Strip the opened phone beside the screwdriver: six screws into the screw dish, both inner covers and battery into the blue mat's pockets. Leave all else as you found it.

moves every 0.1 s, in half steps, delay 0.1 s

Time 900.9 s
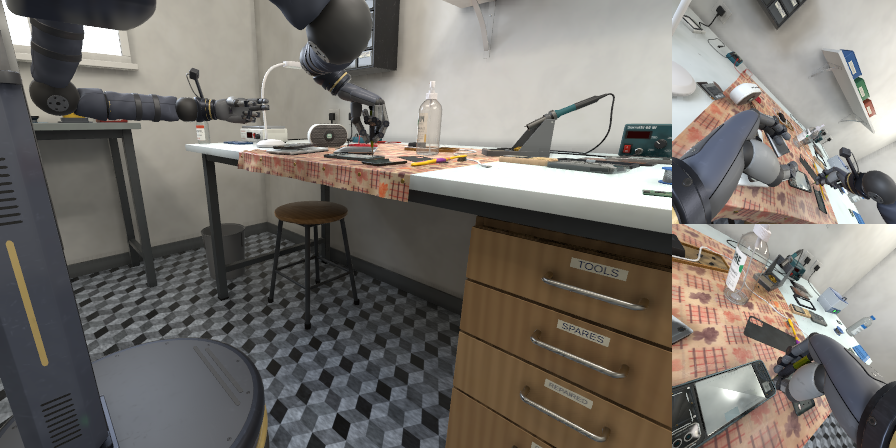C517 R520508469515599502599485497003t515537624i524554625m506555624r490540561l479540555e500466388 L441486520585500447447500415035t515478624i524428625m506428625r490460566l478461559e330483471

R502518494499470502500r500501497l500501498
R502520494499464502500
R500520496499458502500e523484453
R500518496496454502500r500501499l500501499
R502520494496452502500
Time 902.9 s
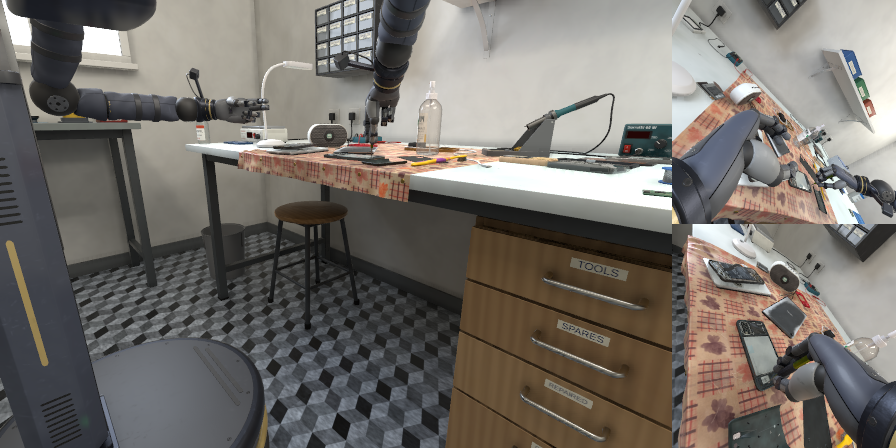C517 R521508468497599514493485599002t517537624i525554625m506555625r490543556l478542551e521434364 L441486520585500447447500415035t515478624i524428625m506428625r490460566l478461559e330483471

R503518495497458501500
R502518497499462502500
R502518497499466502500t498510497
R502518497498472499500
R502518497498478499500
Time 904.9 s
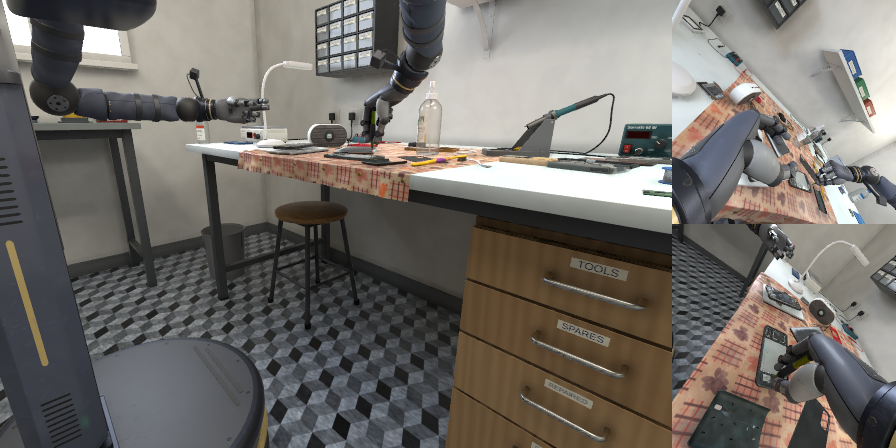C517 R522508468490599512447485584010t516534624i524559626m505558625r490543556l478542551e519441372 L442486520585500447447500415035t515478624i524428625m506428625r490460566l478461559e330483471

Rm501506500r500498507l500499504
Ri499501500m501501500r500500504l500499503
Rr500501503l501498505
R499518497498516499500r500500502
R499518497497534501500r500500502l501499503e504488472
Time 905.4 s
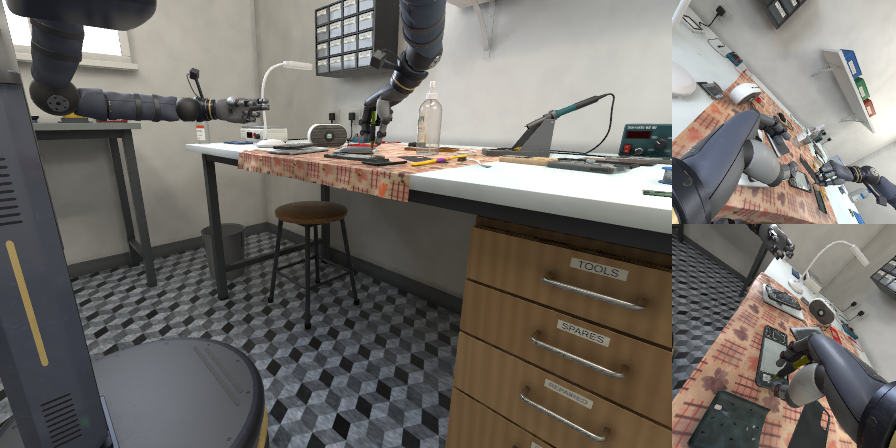C517 R522508468490599512447485584023t515528624i524566625m506566625r490542563l478540556e519441372 L442486520585500447447500415035t515478624i524428625m506428625r490460566l478461559e330483471

R498518492497542501500
R499518494498542499500r500499501l500500501
R498518496498542499500r500499501l500500501e511466486
R498518496497542501500e513456499
R497518493497538501500r500499501e509466501
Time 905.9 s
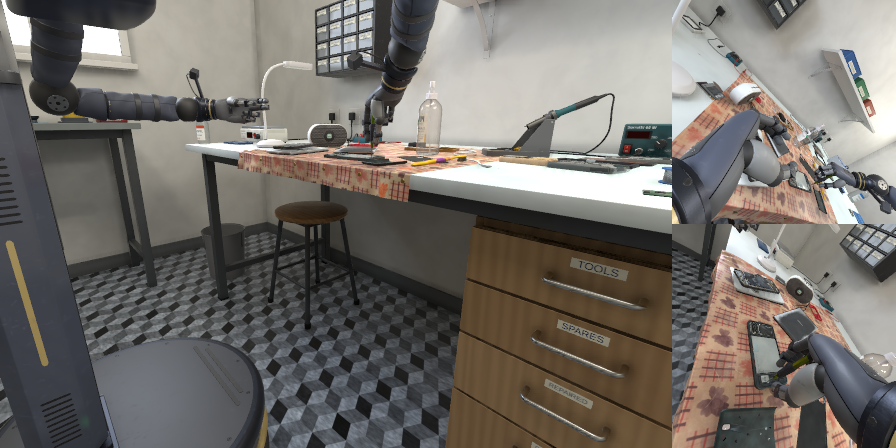C517 R522508468496599514481485597023t515528624i523566625m506566625r490541565l478539559e521434366 L442486519585500447447500415035t515478624i524428625m506428625r490460566l478461559e330483471

R494518494499532502500e502492494
R494518494499532502500e493528486
R498518496497532501500e484554478
R500518496497534501500e478566479
R499518494497546501500e473572483
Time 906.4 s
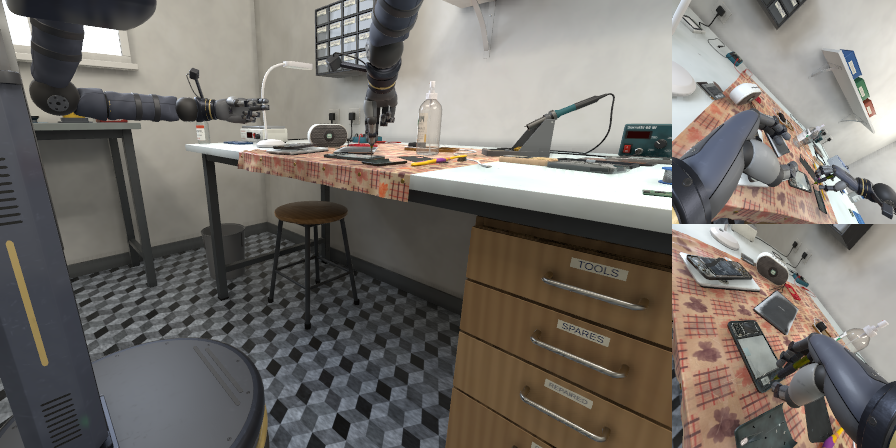C517 R521508468500599515513485598023t515528624i523566625m506566625r490540566l478539559e521435362 L441486520585500447447500415035t515478624i524428625m506428625r490460566l478461559e330483471

R498518496497564501500
R499518497497576501500
R501518498497582501500
R499518502497584501500e467560555
R499518502498584499500e466552571
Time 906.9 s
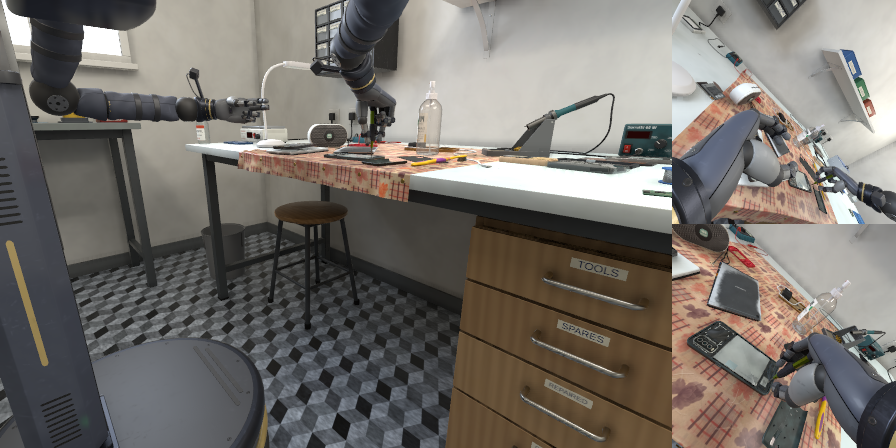C517 R521508468508599513566485574023t515528624i523566625m506566625r490540566l478539559e513453364 L441486519585500447447500415035t515478624i524428625m506428625r490460566l478461559e330483471

R497518501498584499500e461548579
R497518501497584501500e456542586
R497518501496574502500
R497516501496560502500
R498516499497540501500
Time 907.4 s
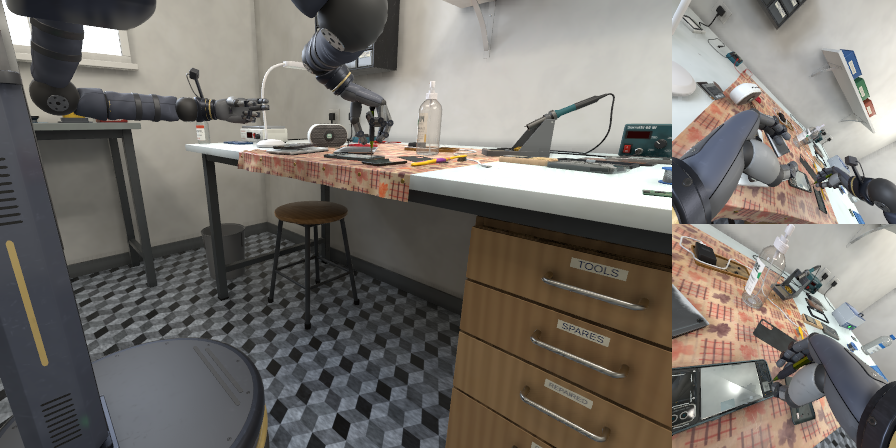C517 R521508469514599505599485508023t515528624i523566625m506566625r490540566l478539559e503464384 L441486520585500447447500415035t515478624i524428625m506428625r490460566l478461559e330483471

R499516497497518501500
hold
hold
hold
hold
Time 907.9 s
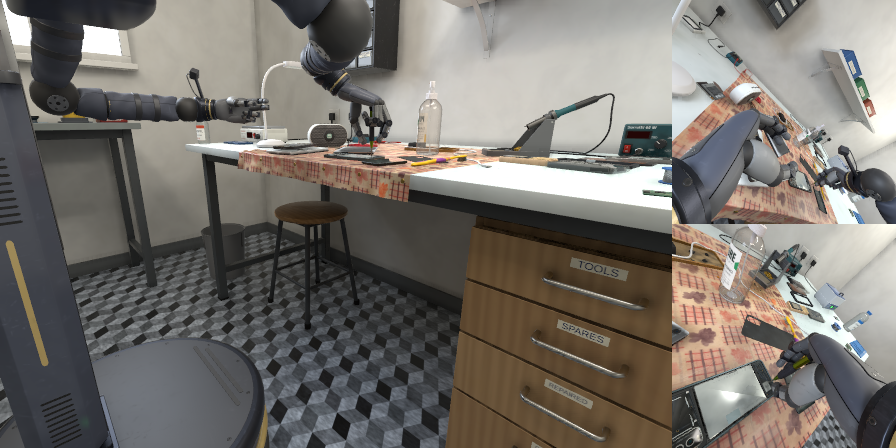C517 R520508469515599502598485490023t515528624i523566625m506566625r490540566l478539559e500465390 L442486520585500447447500415035t515478624i524428625m506428625r490460566l478461559e330483471

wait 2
Rt500504500i500497500m500496500
hold
Ri500497500m500496500
Rt500503500i500496500m500496500
Rt500503500m500496500
Rt500503500i500496500m500496500
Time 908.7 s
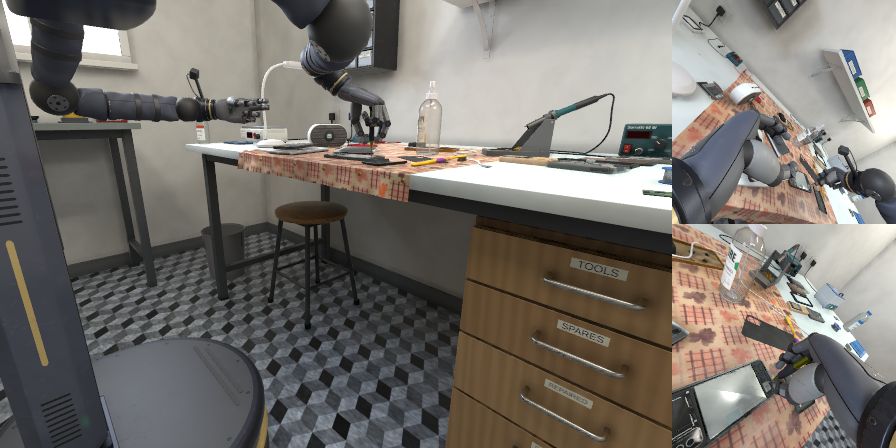C517 R520508469515599502598485490013t515532624i523561625m506560625r490540566l478539559e500465390 L441486520585500447447500415035t515478624i524428625m506428625r490460566l478461559e330483471

Rt500503500i500496500m500496500
Rt500501500i500496500
Rt500503499i500500499m500499499
Rt501509497i500498499m499497498r500500498l501501498
Rt502515495i499496498m499494497r500500497
Rt501515495i499495498r500500497l501500497
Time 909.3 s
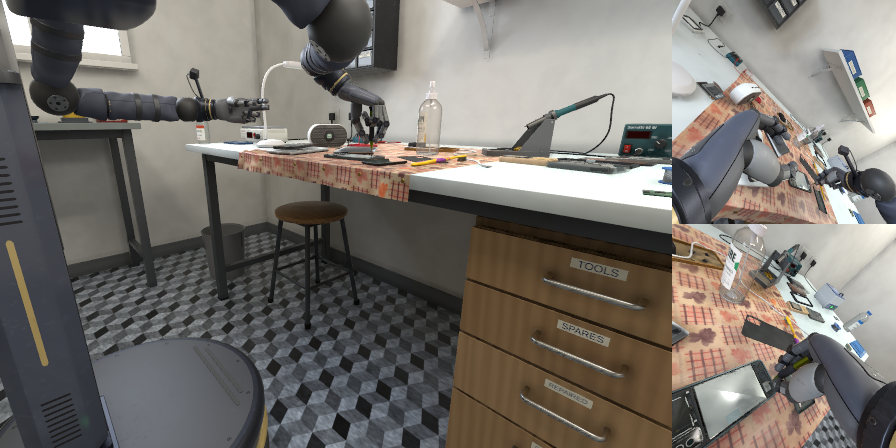C517 R520508469515599502598485490007t515535624i523557624m506557625r490540566l479539559e500465390 L442486520585500447447500415035t515478624i524428625m506428625r490460566l478461559e330483471

R501512498t501515495i499494498m500494497r500500497l501500497
R502504501r500500497
R502498501r500500497l500500498
R502494501t501515495i499494498m500494498r500500497l500500498
R501494498t501512496i499495498m500495498l500500498
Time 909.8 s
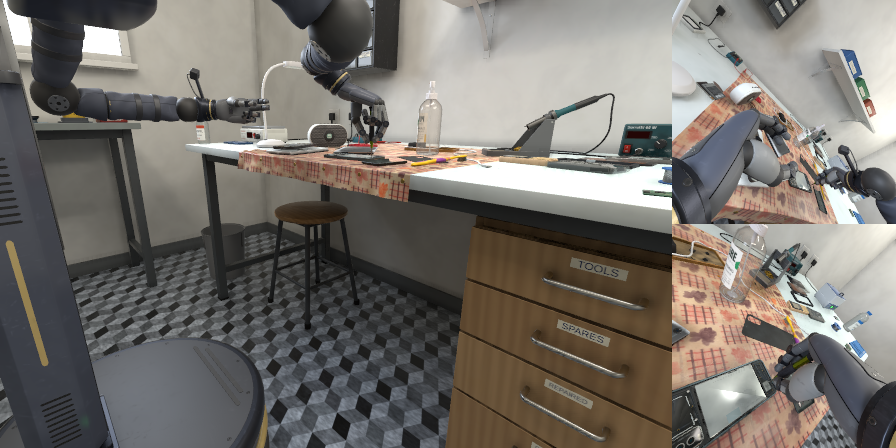C517 R520508469514599501599486490004t515536624i524556624m506555624r490540561l479539555e500465391 L442486520585500447447500415035t515478624i524428625m506428625r490460566l478461559e330483471

R500496496t501509497i499496499m500496499r500501497l500501498
R500498496l500501498
Rt500509497i499495498
Rr500501499l500501499
hold
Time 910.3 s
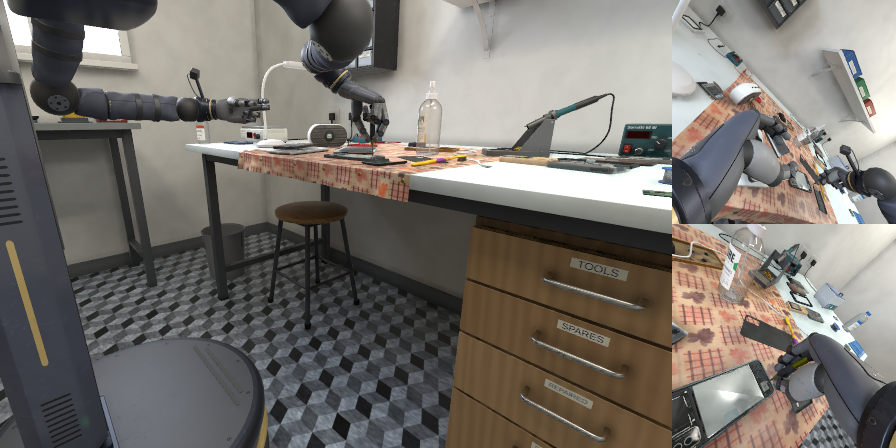C517 R520507468514599501599486490004t516537624i524557625m506555625r490541557l478540552e500465390 L442486520585500447447500415035t515478624i524428625m506428625r490460566l478461559e330483471

hold
Rr500501499l500501499
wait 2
R500500500500484500500
R501500498500470500500
R500500496500464500500e524486463
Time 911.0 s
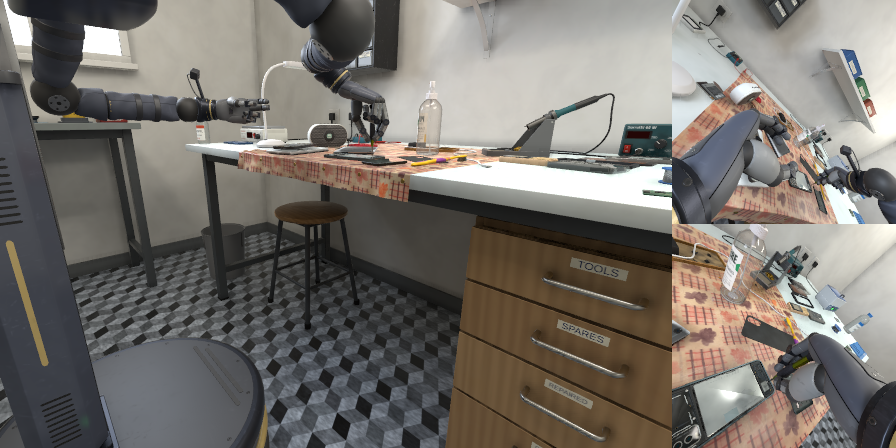C517 R520507468514599501599486495004t515537624i524557625m506555625r490542556l478542551e501465389 L442486520585500447447500415035t515478624i524428625m506428625r490460566l478461559e330483471

R501500498500464500500
R500500500500464500500
R500500500500464500500
R499500497499464502500
R501500498499466502500
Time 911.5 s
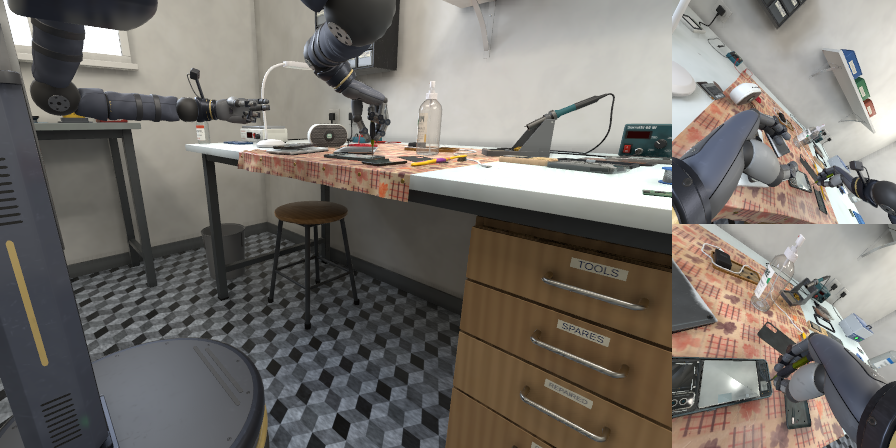C517 R521507468513599506595486529004t515537624i524557625m506555625r490542556l478542551e507461378 L442486520585500447447500415035t515478624i524428625m506428625r490460566l478461559e330483471

R503500499500472500500
R501502498500478500500
R500500500502488501500
R500500500
R500500500500500500500
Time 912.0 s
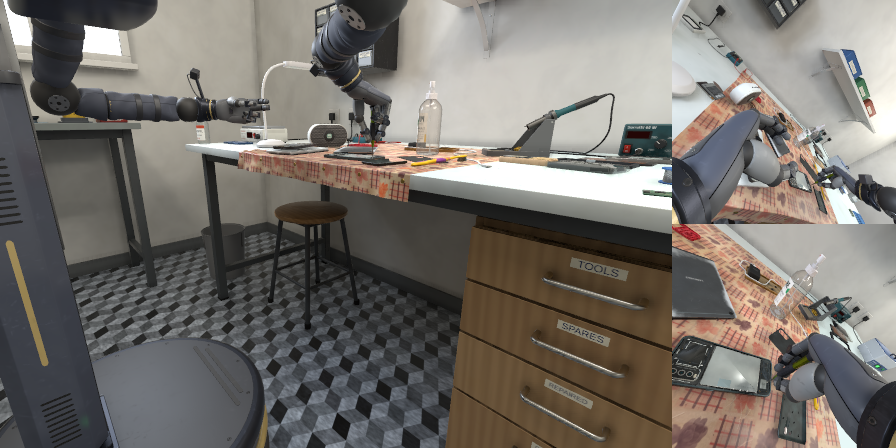C517 R521507468511599508585486550004t515537624i524557625m506555625r490542556l478542551e509459371 L442486520585500447447500415035t515478624i524428625m506428625r490460566l478461559e330483471

hold
R500500500
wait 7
R500502500
R500504500
Ri498494498r499501500
hold
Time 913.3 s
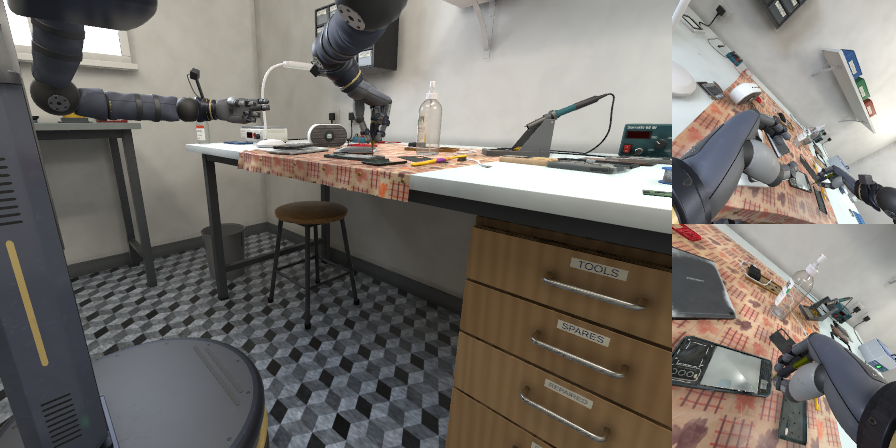C517 R521508468511599508585486550004t515537624i524557625m506555625r490542556l478542551e509459371 L442486520585500447447500415035t515478624i524428625m506428625r490460566l478461559e330483471

hold
hold
Rt500511496i499493497m500495497
Rt501513496i499492497m500494497
Ri498491497
Rt501514495
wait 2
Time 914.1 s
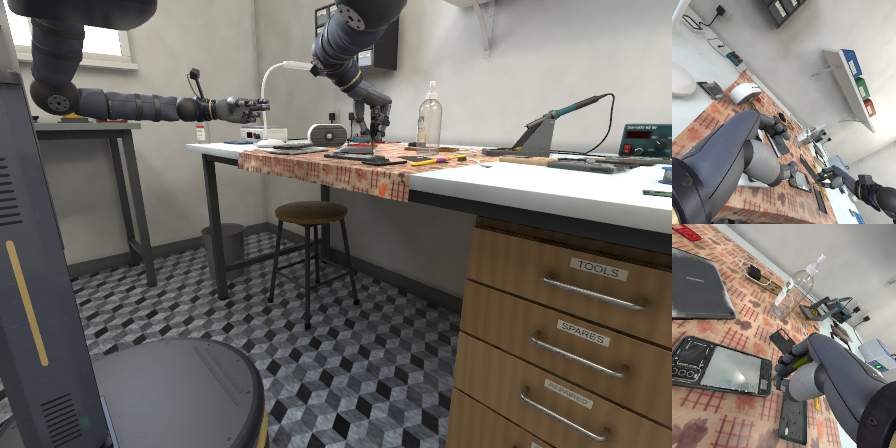C517 R521508468511599508585486550004t515537624i523557625m507555625r490543556l478542551e509459371 L442486520585500447447500415035t515478624i524428625m506428625r490460566l478461559e330483471

R499510497e503496499
R499518497
hold
hold
hold
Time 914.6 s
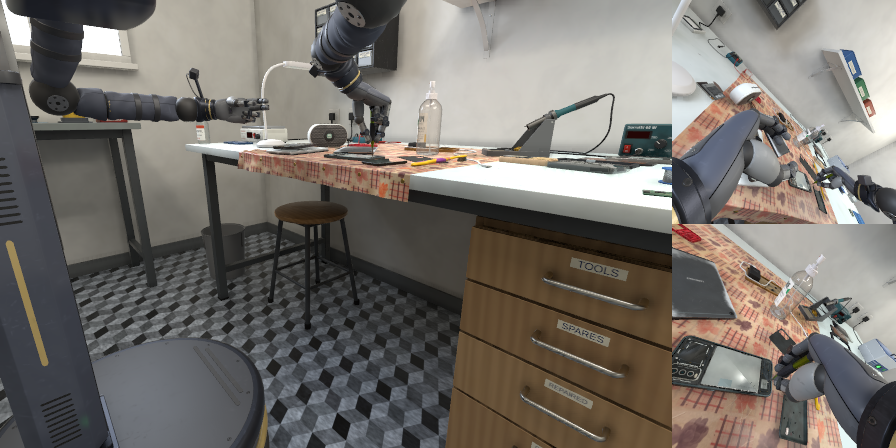C517 R521508468512599509585485550004t515537624i523557625m507555625r490543556l478542551e510458371 L441486519585500447447500415035t515478624i524428625m506428625r490460566l478461559e330483471

hold
hold
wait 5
R499518497499494502500t501515495i498490496m499493497
R500518496499488502500
R500518496497484501500
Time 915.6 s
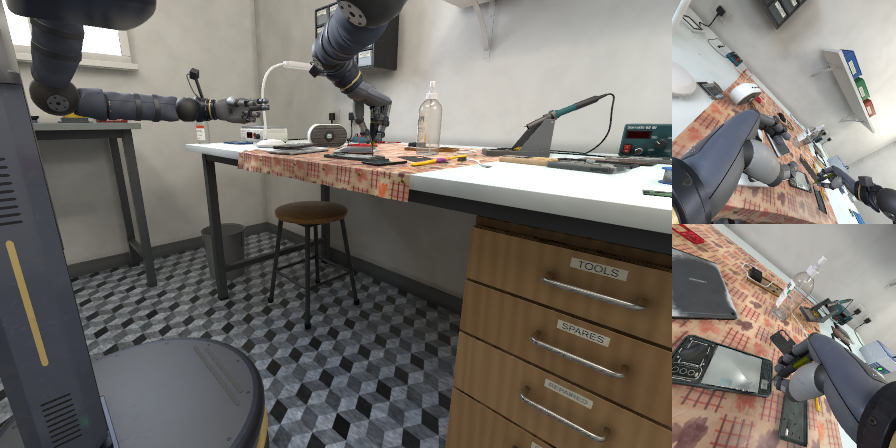C517 R521508468512599510584485553004t515537624i523556625m506555625r490543556l478542551e510458371 L441486520585500447447500415035t515478624i524428625m506428625r490460566l478461559e330483471

R502518497497480501500t501515494
R502518497498476503500
R502518494498472503500
R502518494497466501500
R503518495497462501500
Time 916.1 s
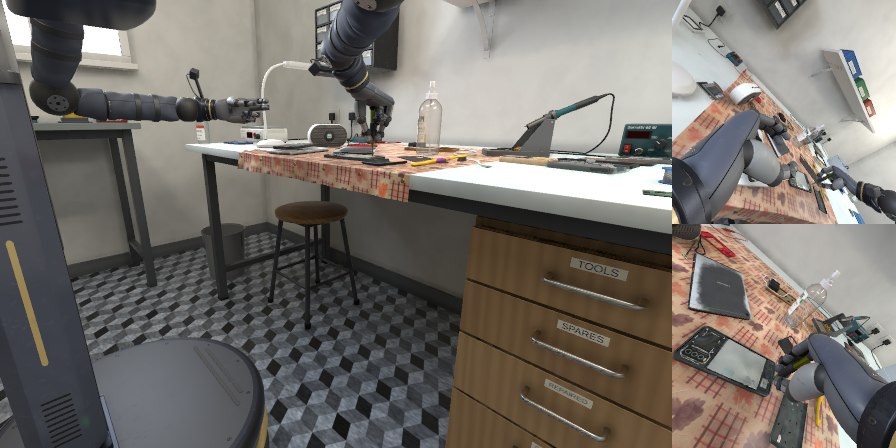C517 R521508468509599512570485570003t515537623i523556625m506555625r490543556l478542551e512455366 L441486520585500447447500415035t515478624i524428625m506428625r490460566l478461559e330483471

R503518495499460502500
R503518495499458502500
R503518495497456501500e518462488
R503518495496456502500
R503518495496458502500
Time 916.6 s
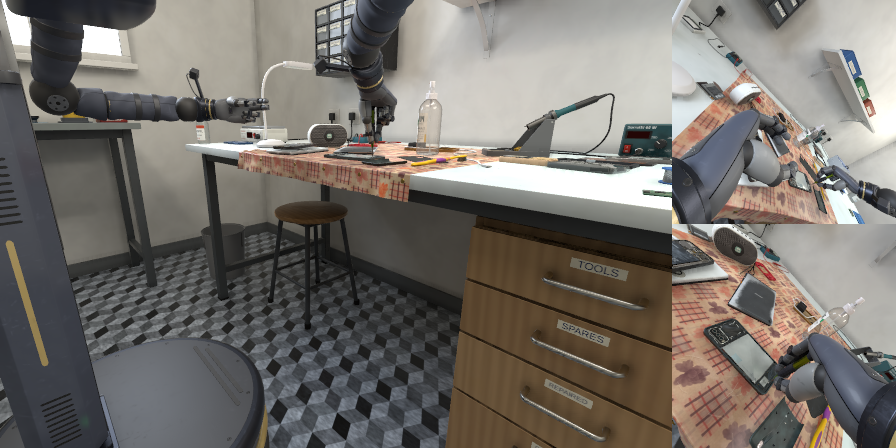C517 R521508468504599514537485592003t515537623i523556625m506555625r490543556l478542551e516447360 L441486519585500447447500415035t515478624i524428625m506428625r490460566l478461559e330483471

R502518494497458501500
R502518494499458502500
R503518495499460502500t501515495i499489495
R505518496497462501500
R505518496496462500500
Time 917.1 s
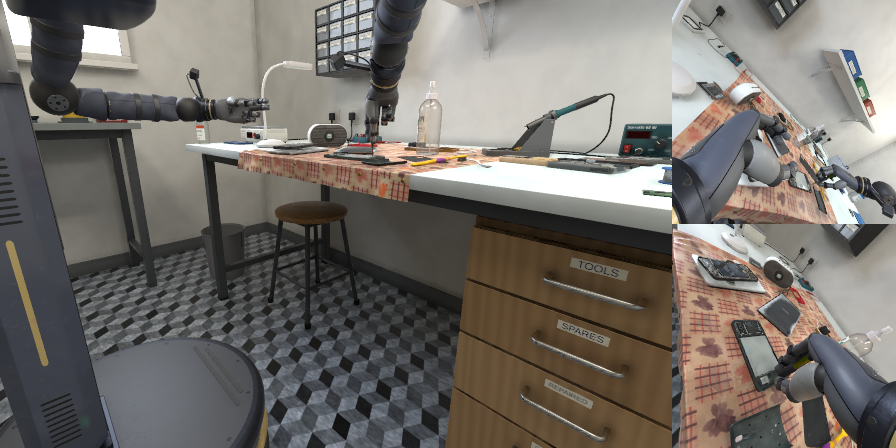C517 R521508468499599515500485599003t515537623i523556624m506555625r490543556l478542551e521434363 L442486519585500447447500415035t515478624i524428625m506428625r490460566l478461559e330483471

R503518495497462501500
R503518495497462501500
R504518498497462501500
R504518498497466501500
R502518497499470502500
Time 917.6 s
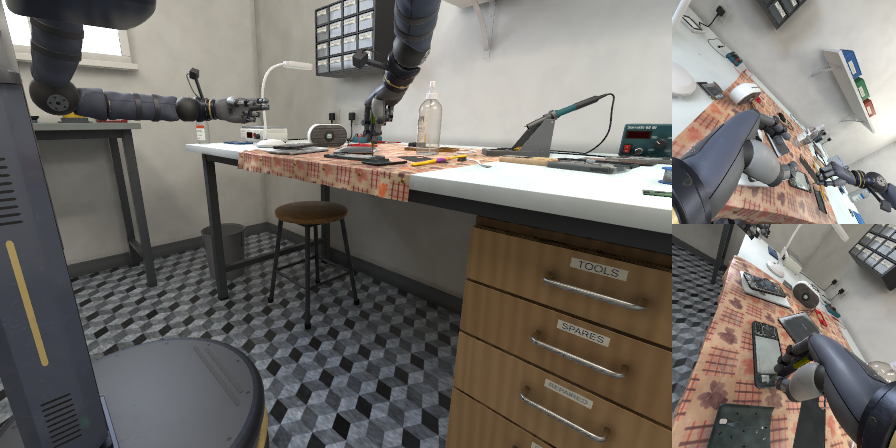C517 R522508468494599513466486593002t515537624i524555624m506555625r490543556l478542551e520437367 L441486519585500447447500415035t515478624i524428625m506428625r490460566l478461559e330483471

R502518497500474500500
R501518498498480499500
R501516498497484501500
R501516498497488501500
hold
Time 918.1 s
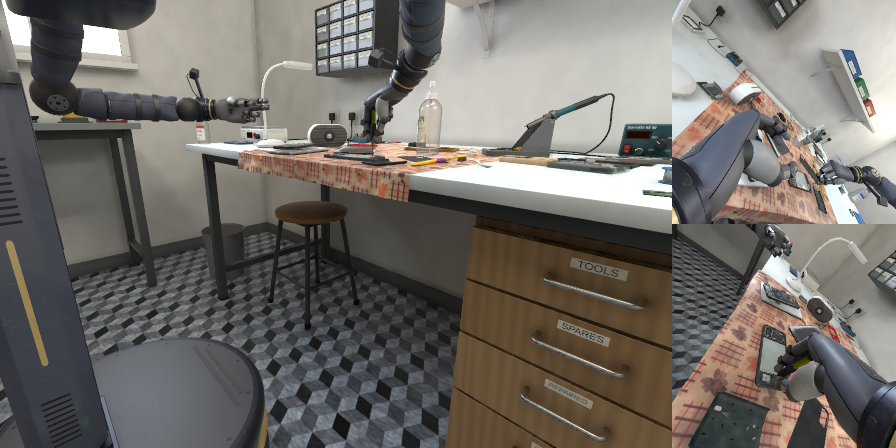C517 R522508468491599512448485584002t515537624i524555624m506555625r490543556l478542551e519441371 L442486519585500447447500415035t515478624i524428625m506428625r490460566l478461559e330483471

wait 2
Rt501508497i498495498m500497498
Rt500499500i500499500m500499500
Rt500498500i500501500m500501500
Rt500498500i500503500m500503500
Rt500497500i500504500m500504500
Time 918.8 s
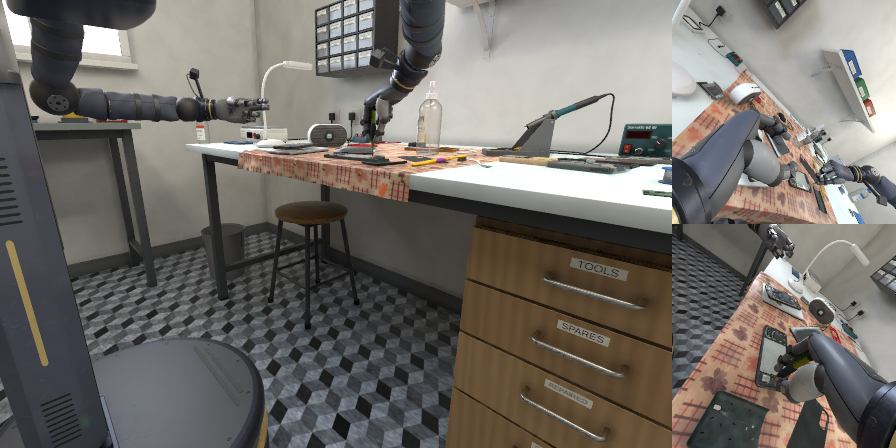C517 R522508468491599512447485584006t515535624i524556624m506555625r490543556l478542551e519441372 L442486520585500447447500415035t515478624i524428625m506428625r490460566l478461559e330483471

Rt500494500i500507500m500510500r500499502l500499501
Rt500494500i500507500r500499504l501497503
Ri500505501l500498504
Rr500499506l501499506
Rm501500501
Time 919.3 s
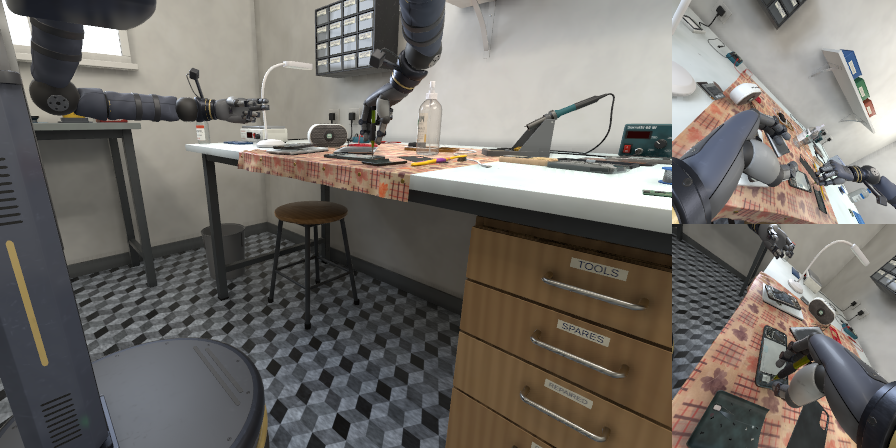C517 R522508468491599512447485584022t514529624i524565625m506566625r490542560l478540554e519441372 L441486520585500447447500415035t515478624i524428625m506428625r490460566l478461559e330483471

R500516496498510499500r500499504l501500504
R500518496498528499500t501500501r500499503e505490474
R500518496498540499500r500500502
R499518494497542501500r500500501l500500501
R499518494497540501500e510470485
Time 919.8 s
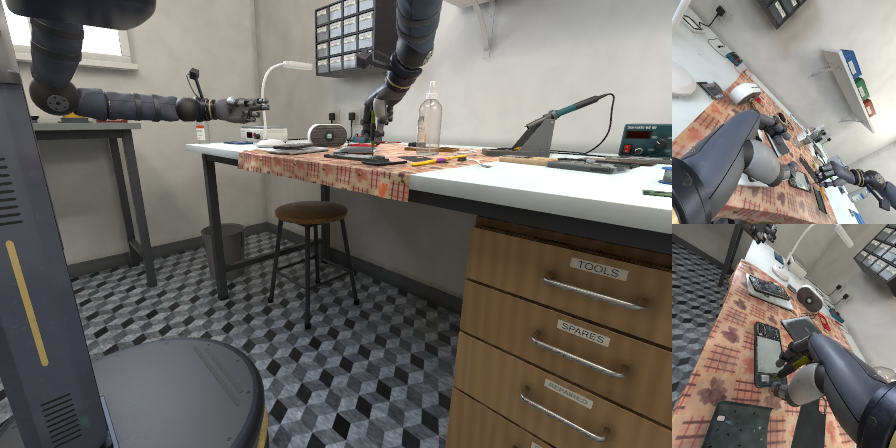C517 R522508468494599513467486593022t515528625i524565625m507566626r490540566l479540559e520438368 L441486519585500447447500415035t515478624i524428625m506428625r490460566l478461559e330483471

R500518496498540499500e512458496
R500518496498538499500e511460502
R496518495499534502500e504482500
R495518497498532503500e495518490
R497518498497532501500e487548480
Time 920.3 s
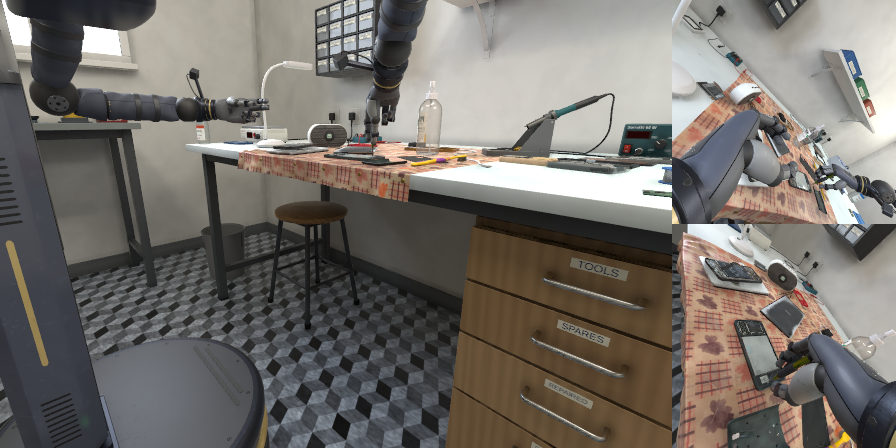C517 R521508468499599515501485599022t515528625i524565625m507565626r490540566l478540559e522429366 L441486520585500447447500415035t515478624i524428625m506428625r490460566l478461559e330483471

R500518496498532499500e482560476
R500518496497538501500e477566480
R499518497497556501500
R498518499497572501500
R500518500498582499500
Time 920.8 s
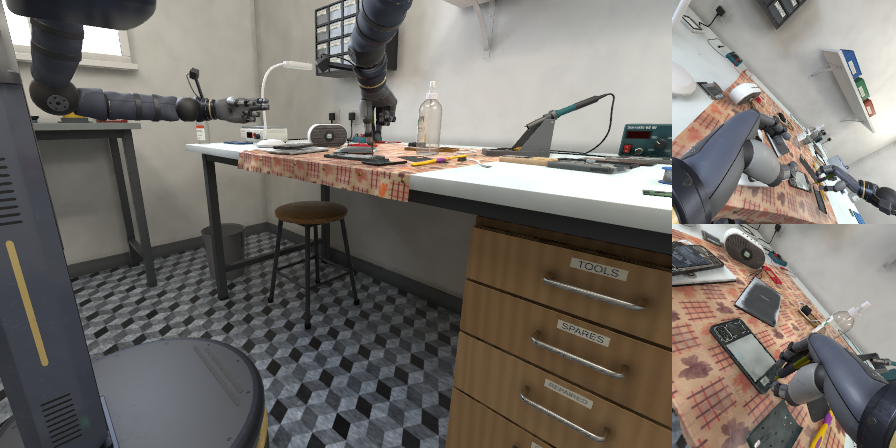C517 R521508468504599514541486590022t515528625i524565625m507565626r490540566l478540559e518443361 L441486519585500447447500415035t515478624i524428625m506428625r490460566l478461559e330483471

R500518500498584499500e469564549
R500518500497584501500e468554565
R499518502497584501500e463550576
R499518502497584501500e459544586
R499516502497580501500e458536584
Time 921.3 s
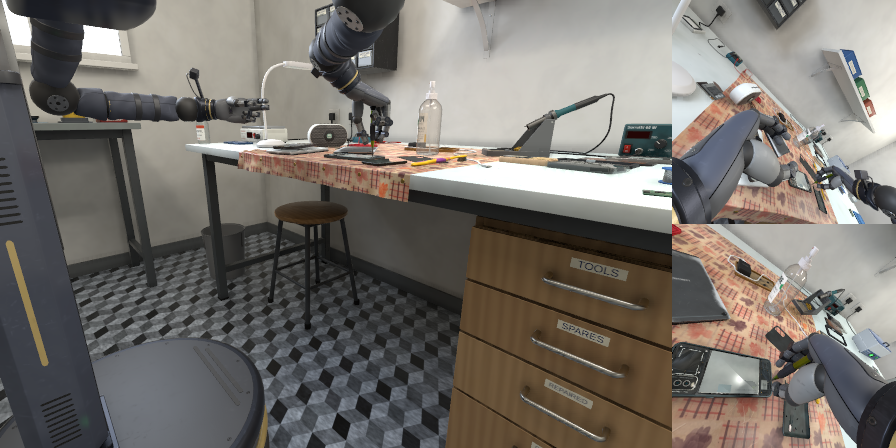C517 R521508468512599507593486534022t515528625i524565625m507565626r490540566l478540559e509459374 L442486519585500447447500415035t515478624i524428625m506428625r490460566l478461559e330483471

R499516502497566501500e461526572
R497516501497548501500e470518554
R498516499497526501500e482510529
hold
hold
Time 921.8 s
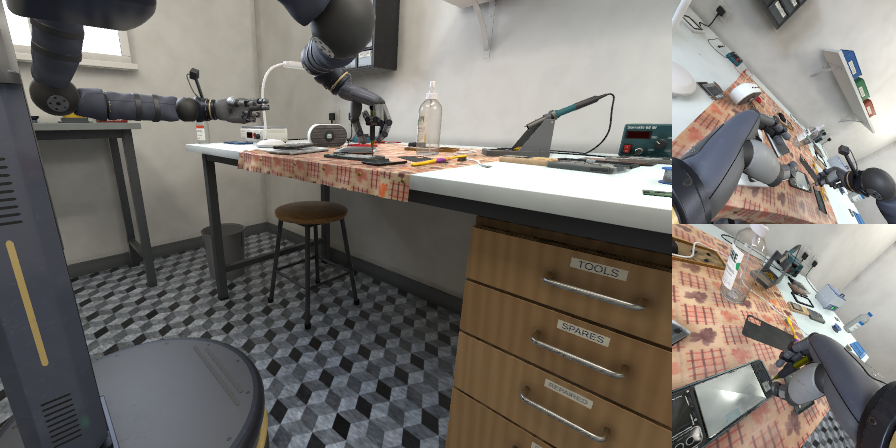C517 R521508469514599501599486491022t515528625i524565625m507565626r490540566l478540559e501464390 L441486520585500447447500415035t515478624i524428625m506428625r490460566l478461559e330483471

hold
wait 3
Rt500506500i500495500m500494500
hold
Rt500506500i500495500m500494500
Rt500506500i499495500m500494500
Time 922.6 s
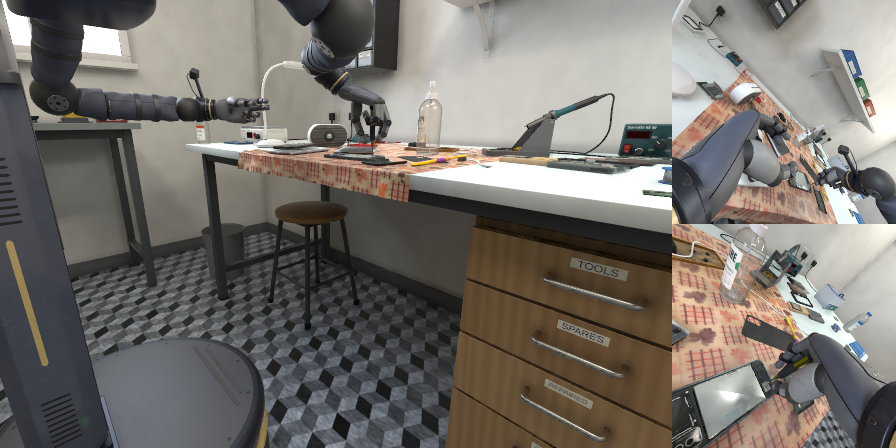C517 R521508469515599501599486491014t515532625i524562625m507561626r490540566l478540559e501464391 L441486520585500447447500415035t515478624i524428625m506428625r490460566l478461559e330483471

Rt500502499i499499499m500498499
Rt500509497i499496499m499496498r500500499l501500499
Rt501515494i499494498m499493496r500500497l501500497
Rt502520493i499491497m499491496
R502516497499498502500r500500497
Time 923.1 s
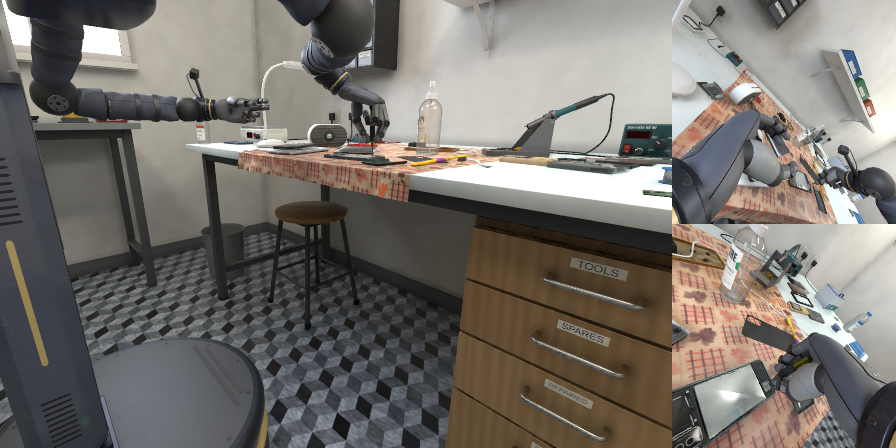C517 R521508469514599501599486491005t515537624i523557625m506556625r490540564l479540558e501464391 L441486520585500447447500415035t515478624i524428625m506428625r490460566l478461559e330483471

R502516497499494502500r500500497l500500498
R502516497499488502500l501500498
R502516497499482502500r500500497l500501498
R500516496499476502500r500501497l500501498
R500516496497472501500
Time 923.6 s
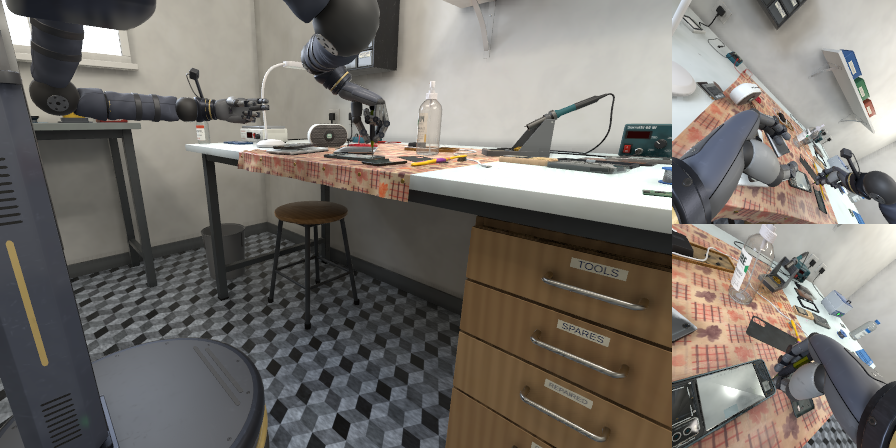C517 R520508469514599502599486502003t516538624i524556625m506556625r490540560l479540554e502464388 L441486520585500447447500415035t515478624i524428625m506428625r490460566l478461559e330483471

R502516497497470501500t501518493i498492497r500501497l500501498
R502516497499466502500
R503516495499460502500e522484455
R503516495500458500500r500501499l500501499e523480453
R503516495500458500500
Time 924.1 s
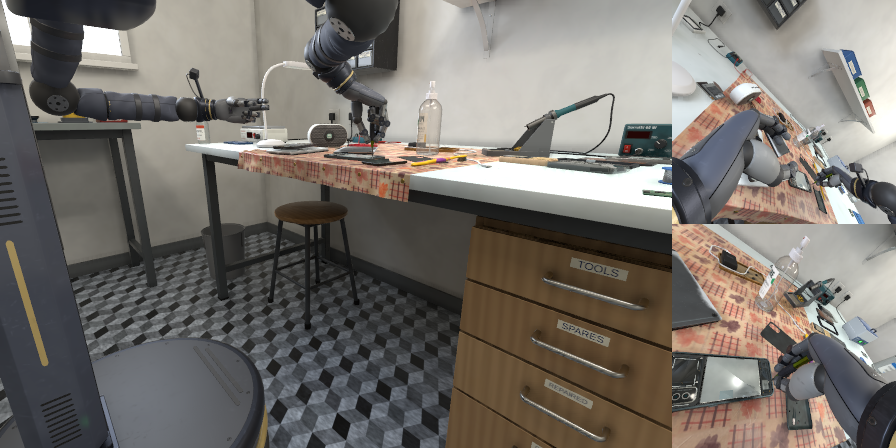C517 R520508468513599506593486533003t515538624i524556625m506556625r490541557l478541552e507461379 L441486520585500447447500415035t515478624i524428625m506428625r490460566l478461559e330483471

R503516495499458502500
R503516495499458502500
R503516495499456502500
R503516495497456501500
R503516495497458501500
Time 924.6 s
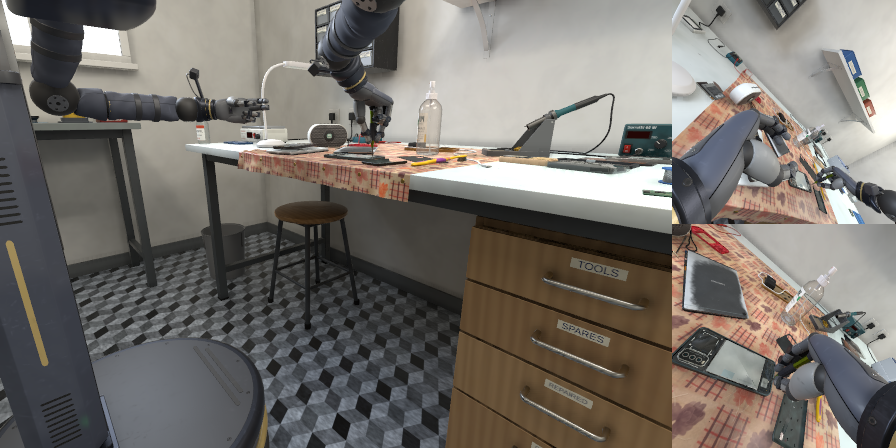C517 R520508468509599511573486567003t516538624i524556625m506556625r490542556l478542551e512455367 L441486519585500447447500415035t515478624i524428625m506428625r490460566l478461559e330483471

R505516496499458502500e515472474
R505516496499458502500e516468479
R503518495499456502500e514468485
R502518497499456502500
R504518498499458502500
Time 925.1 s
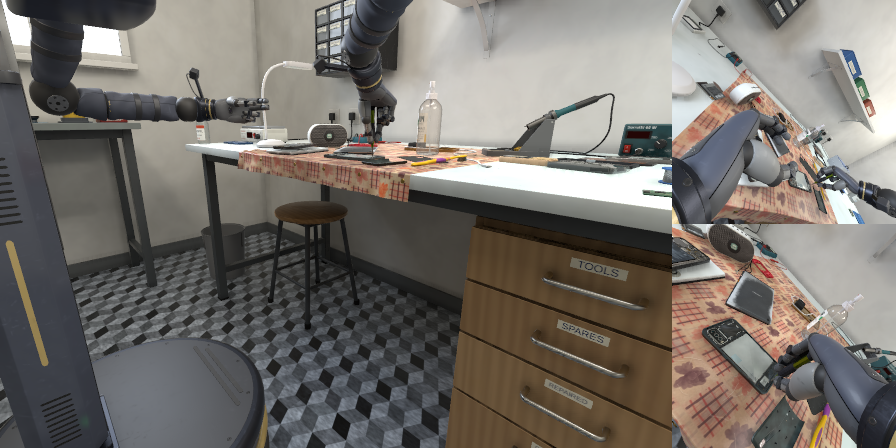C517 R521508468504599514540486590003t515538624i524556625m506556625r490542556l478542551e516446361 L441486519585500447447500415035t515478624i524428625m506428625r490460566l478461559e330483471

R502518497497458501500
R502518497497458501500
R504518498499460502500
R505518496499462502500e510472518
R505518496497464501500e501498513
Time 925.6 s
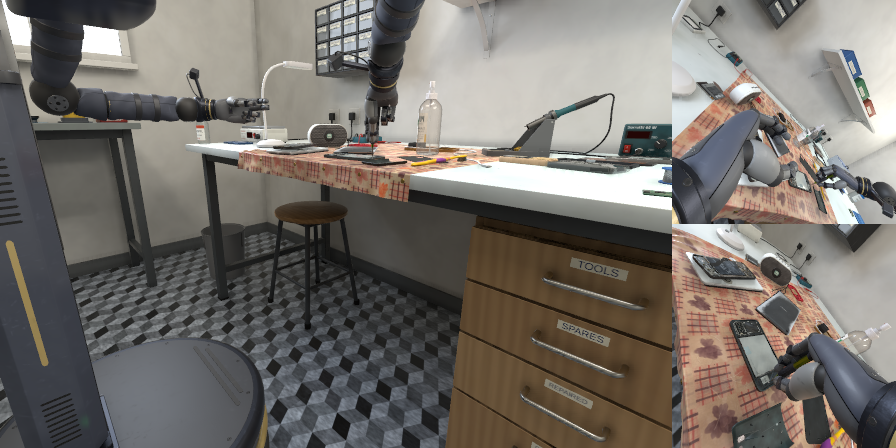C517 R521508467499599514503486599003t515538624i524556625m506556625r490542556l478542551e521434363 L441486519585500447447500415035t515478624i524428625m506428625r490460566l478461559e330483471

R504518498497464501500
R504518498499462502500
R503518499500462500500
R501518498498464499500t501518493i498491497m500494498r500501499
R501516498497468501500
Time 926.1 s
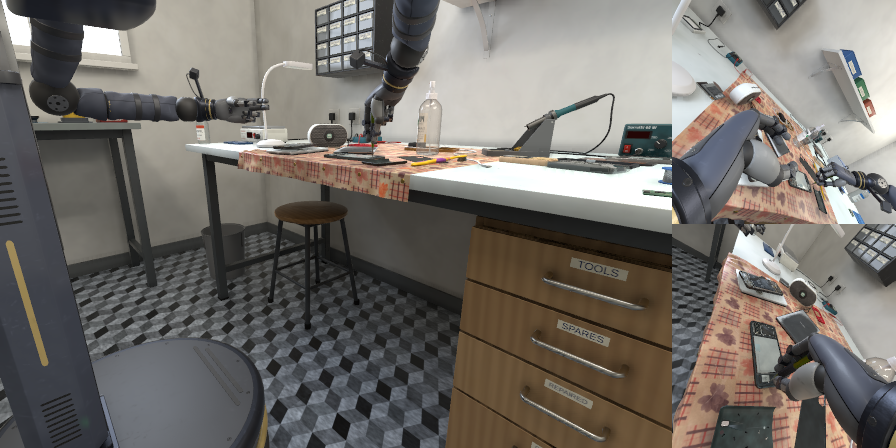C517 R522508467495599513470486594003t515538624i524556625m506556625r490542556l478542551e520437366 L441486519585500447447500415035t515478624i524428625m506428625r490460566l478461559e330483471

R501516498499472502500
R501516498500476500500
R500516500498480499500t501517493
R500516500497484501500
Rt500516494i498492496m500495497
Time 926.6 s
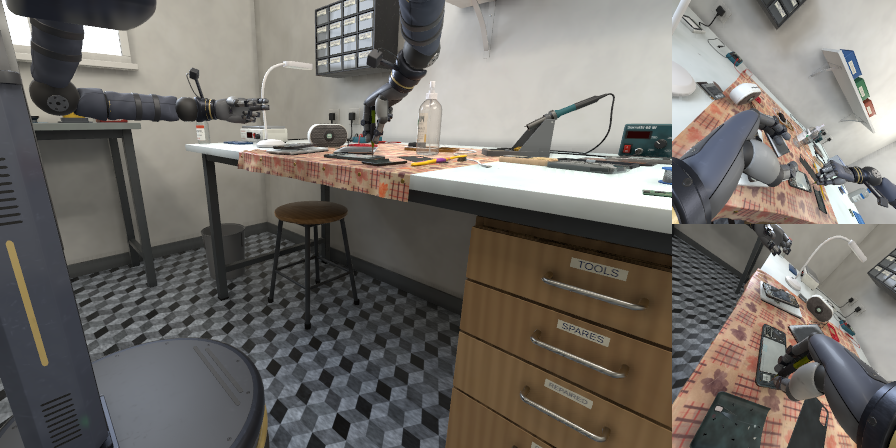C517 R522508467492599512449486585003t515538624i523556625m506556625r490543556l478542551e519441371 L442486519585500447447500415035t515478624i524428625m506428625r490460566l478461559e330483471

hold
R499516497500498500500
Rt501518493i498491497m500494498
R501516498
hold
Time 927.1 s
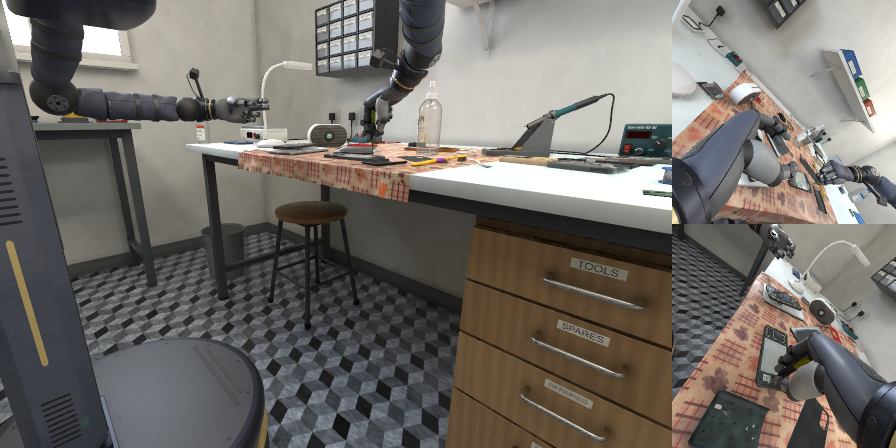C517 R522508467491599512447485583004t515537624i523556624m506556625r490543556l478542551e519441372 L442486519585500447447500415035t515478624i524428625m506428625r490460566l478461559e330483471

Rt501515495i499493497m500495498
Rt500506498i500497499m500498499
Rt500499500i500501500m500501500
Rt500498500i500502500m500502500
Rt500497500i500504500m500503500
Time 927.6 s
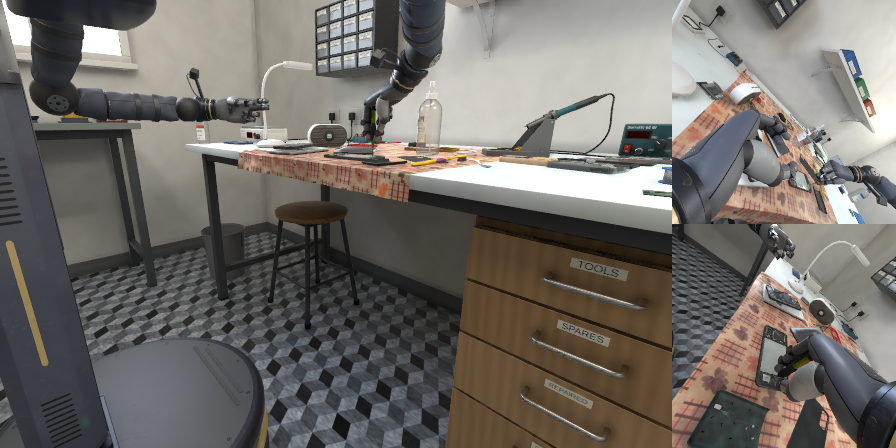C517 R522508468491599512447485583006t514535624i523557625m506557625r490543556l478542551e519441372 L442486520585500447447500415035t515478624i524428625m506428625r490460566l478461559e330483471

Rt500497500i500504500m500504500
Rt500493500i500508500m500508500r500499502l500499501
Ri500506501m500506500r500498506l501497503
Rt501496500r500499505l501497505
Rr500499503l501498505
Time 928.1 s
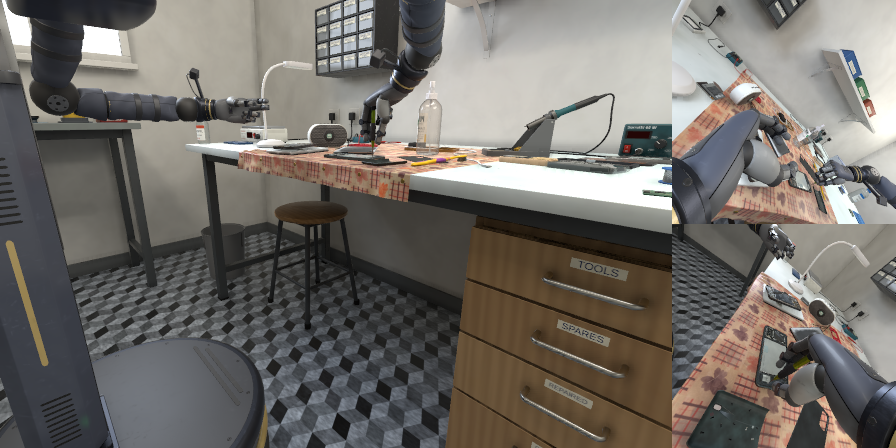C517 R522508468491599512447485583022t514528624i523565625m506565625r490541559l478540553e519441372 L441486520585500447447500415035t515478624i524428625m506428625r490460566l478461559e330483471

R500516496498502499500r500498503
R500516496498518499500r500498503l500500503
R500518496497536501500r500499503e506486473
R499518497497542501500l500500502
R500518496498540499500r500500502e510472480
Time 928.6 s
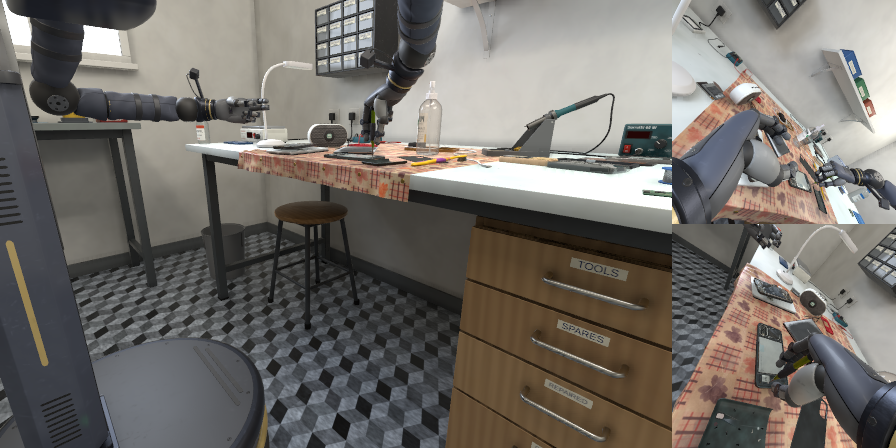C517 R522508468493599513463486592023t515528624i523565626m506565625r490539564l478539559e519440369 L441486519585500447447500415035t515478624i524428625m506428625r490460566l478461559e330483471

R498518496498540499500r500501501
R498518496497540501500r500501501
R499518494497538501500e506476499
R496518495497534501500e498504492
R495518497499534502500e490534482
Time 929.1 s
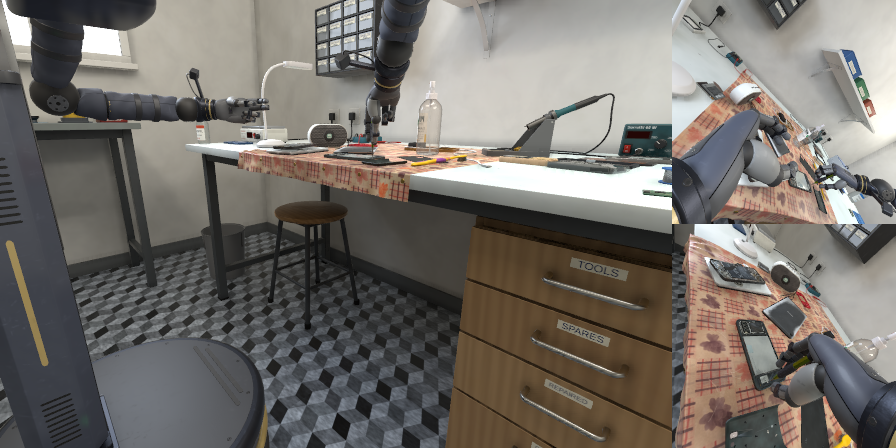C517 R521508468499599514498486599023t515528624i523565626m506565625r490540566l479539559e522430365 L441486520585500447447500415035t515478624i524428625m506428625r490460566l478461559e330483471

R498518496499534502500e482558476
R500518496497536501500e478564479
R499518497497552501500e472572489
R498518499497570501500e467576503
R501518498498580499500e467572522
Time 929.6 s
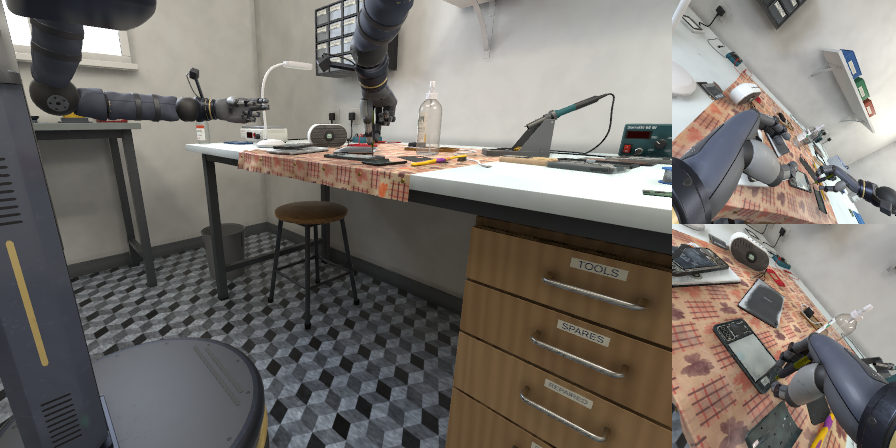C517 R520508468503599514538486592023t515528624i523565626m506565625r490540566l479539559e518443360 L442486519585500447447500415035t515478624i524428625m506428625r490460566l478461559e330483471

R500518500498582499500e467566543
R499518502497584501500e465560561
R499518502497584501500e462552573
R499518502497584501500e460546581
R499518502497582501500e456540586
